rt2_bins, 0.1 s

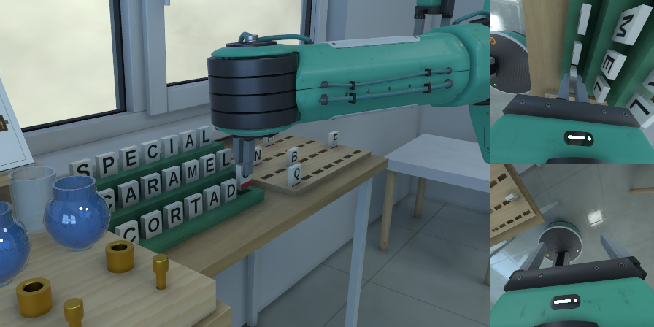R 467 -236 266, 0 0 -100, 0 -100 0, 110. L 454 414 46, 0 0 -100, 97 22 0, 11. Base. Camera -266 1002 369, 73 -60 -32, -63 -78 2

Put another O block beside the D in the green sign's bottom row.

0 128 128 128 128 128 128 0 129 127 128 128 128 128 255 128 128 128
